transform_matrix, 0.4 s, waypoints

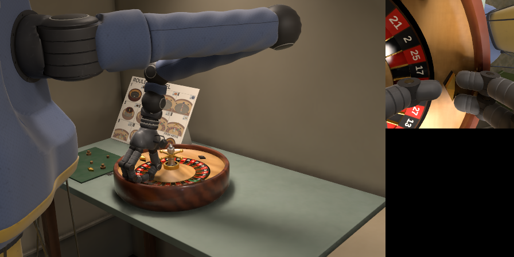R 465 -227 68, -28 16 -95, -82 48 32, 15, tips 0 -21 159, 15 16 159, -15 16 159. Base. Camera -903 -731 716, 93 22 -31, 22 -98 -3
matrix: -0.502 -0.820 -0.275 0.465 -0.865 0.477 0.159 -0.227 0.001 0.318 -0.948 0.068; gripper: 0.015; thumb: 0.000 -0.021 0.159; index: 0.015 0.016 0.159; middle: -0.015 0.016 0.159
base: 0.000 0.000 0.000

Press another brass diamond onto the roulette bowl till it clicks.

matrix: -0.501 -0.822 -0.271 0.463 -0.865 0.477 0.155 -0.227 0.002 0.312 -0.950 0.067; gripper: 0.024; thumb: 0.000 -0.021 0.158; index: 0.015 0.025 0.162; middle: -0.015 0.024 0.162
